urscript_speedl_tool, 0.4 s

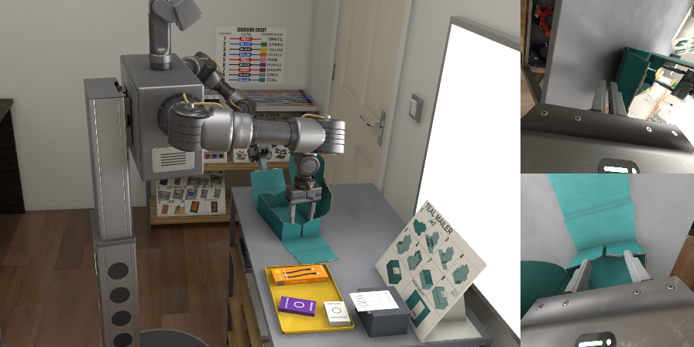R 186 940 1658, 0 100 0, -93 0 -37, 59. L 67 941 1993, 27 71 -65, 26 -70 -66, 7. Base. Camera 1821, 2 43 90, 100 -5 0

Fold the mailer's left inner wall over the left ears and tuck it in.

speedl(in_tool([0.000, 0.000, 0.000, 0.00, 0.00, 0.00]), a=5) # right
rq_move(115) # right
speedl(in_tool([0.000, -0.001, 0.004, -0.01, -0.01, 0.00]), a=5) # left
rq_move(236) # left
set_base([0.000, 0.000, 0.000])
